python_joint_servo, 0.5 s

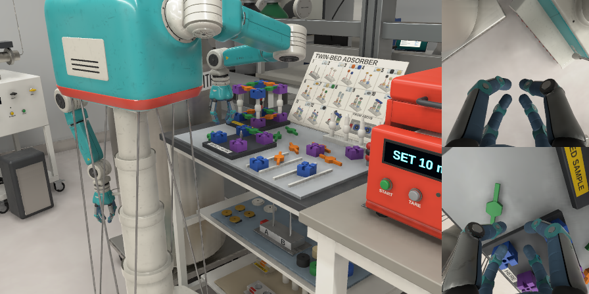R joints 68 28 -84 105 -111 79 0, 349 -59 943, 1 0 -100, 3 -100 0, 39, tips 0 -26 123, 26 0 123, 0 26 123, -26 0 123. L joints 6 30 -89 50 -163 21 -15, 82 341 532, 0 0 -100, 0 -100 0, 20, tips 0 17 123, 17 0 123, 0 -17 123, -17 0 123. Torso joints 590. Base. Camera -755 -1005 1361, 71 62 -34, 64 -76 -4
right.servo_j([1.189, 0.493, -1.472, 1.836, -1.946, 1.383, 0.007])
right.gripper.move(0.039)
right.move_thumb(0.000, -0.026, 0.123)
right.move_index(0.026, 0.000, 0.123)
right.move_middle(0.000, 0.026, 0.123)
right.move_ring(-0.026, 0.000, 0.123)
left.servo_j([0.101, 0.526, -1.553, 0.879, -2.845, 0.368, -0.263])
left.gripper.move(0.020)
left.move_thumb(0.000, 0.017, 0.123)
left.move_index(0.017, 0.000, 0.123)
left.move_middle(0.000, -0.017, 0.123)
left.move_ring(-0.017, 0.000, 0.123)
torso.move(0.590)
base.move(0.000, 0.000, 0.000)

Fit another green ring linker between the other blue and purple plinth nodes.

right.servo_j([1.139, 0.320, -1.485, 1.685, -2.014, 1.387, 0.253])
right.move_index(0.025, 0.000, 0.123)
right.move_ring(-0.025, 0.000, 0.123)
left.move_middle(0.000, -0.016, 0.123)
